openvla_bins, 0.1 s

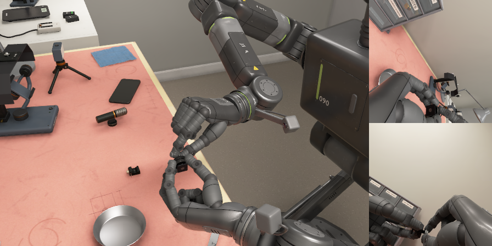R -10 51 604, -64 76 -12, -45 -50 -74, 0, tips 15 37 124, 16 55 126, 7 45 63, -10 42 57, -22 41 51. L -5 73 587, -32 -73 61, 89 -44 -6, 14, tips 16 -31 124, 24 -58 126, 7 -61 125, -10 -43 56, -22 -42 51. Camera 616, 0 -81 -58

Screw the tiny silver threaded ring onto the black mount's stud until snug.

128 128 128 128 128 128 0 128 127 129 127 130 129 128 128 128 128 128 128 128 128 128 128 128 128 123 119 137 1 128 128 128 128 128 128 128 128 128 128 128 128 128 128 128
